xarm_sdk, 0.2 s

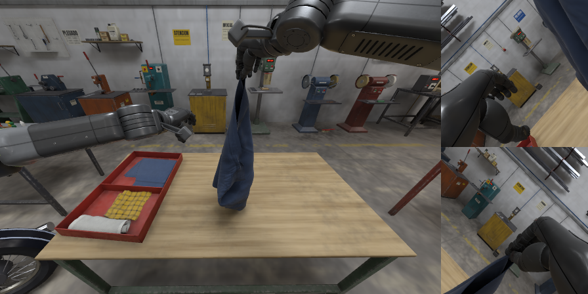R 560 -68 1440, 56 10 -82, 77 31 56, 0, tips 13 47 123, 22 50 126, 3 50 127, -13 47 122, -28 49 109. L 573 115 1254, 54 -8 -84, -78 34 -53, 62, tips 15 -8 124, 21 -86 126, 4 -85 125, -12 -86 122, -28 -89 109. Base. Camera 83 -2 1496, 84 -1 -54, -1 -100 0
right.set_servo_cartesian([560.5, -67.9, 1439.9, 145.6, 5.5, 108.3])
right.set_gripper_position(0)
right.move_thumb(12.9, 47.1, 122.9)
right.move_index(22.2, 50.2, 125.7)
right.move_middle(2.6, 49.9, 126.7)
right.move_ring(-12.9, 47.2, 121.7)
right.move_little(-27.6, 49.0, 109.4)
left.set_servo_cartesian([573.0, 115.0, 1254.2, -147.7, 6.9, -109.3])
left.set_gripper_position(552)
left.move_thumb(14.7, -8.2, 124.4)
left.move_index(21.1, -85.7, 125.6)
left.move_middle(4.2, -85.4, 125.3)
left.move_ring(-12.3, -86.2, 121.6)
left.move_little(-27.7, -88.5, 109.0)
base.move(0.0, 0.0, 0.0)

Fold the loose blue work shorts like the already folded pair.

right.set_servo_cartesian([559.3, -65.4, 1441.2, 145.5, 5.5, 108.2])
right.move_thumb(20.9, 84.0, 99.8)
right.move_index(18.2, 25.2, 112.9)
right.move_middle(5.2, 35.5, 118.2)
right.move_ring(-12.8, 48.0, 121.7)
right.move_little(-27.6, 48.9, 109.4)
left.set_servo_cartesian([567.3, 134.1, 1261.4, -146.0, 8.0, -112.6])
left.set_gripper_position(553)
left.move_thumb(14.8, -7.5, 124.4)
left.move_index(21.0, -85.6, 125.6)
left.move_middle(3.9, -85.8, 124.5)
left.move_ring(-12.3, -86.3, 121.6)
left.move_little(-27.6, -88.5, 109.0)
base.move(-0.1, 0.1, 0.0)
